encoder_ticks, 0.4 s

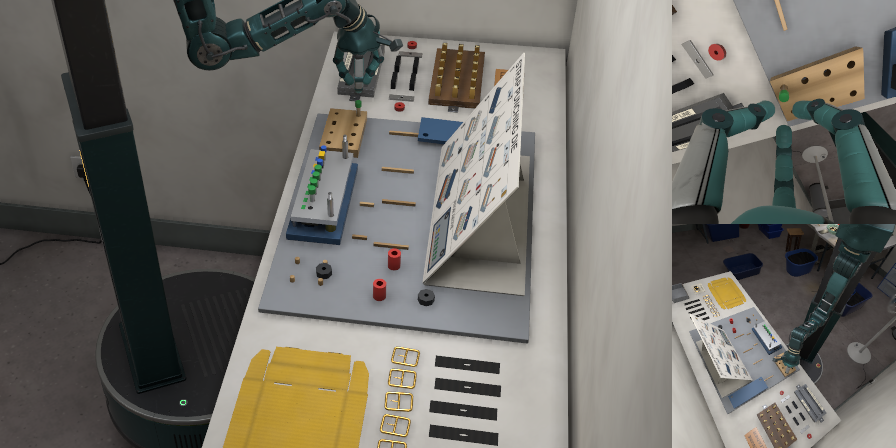R joints 11 2 114 14 -78 160, 442 -45 127, 0 0 -100, -98 -19 0, 23, tips 0 -20 153, 17 10 153, -17 10 153. Torso joints 841. Base. Camera -193 -1729 1358, 24 70 -68, 94 -34 -2
2177,2072,3342,2212,1156,3867,23,0,-20,153,17,10,153,-17,10,153,841,0,0,2048

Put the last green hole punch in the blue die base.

2175,2059,3311,2211,1202,3855,23,0,-20,152,17,10,153,-17,10,152,841,0,0,2048
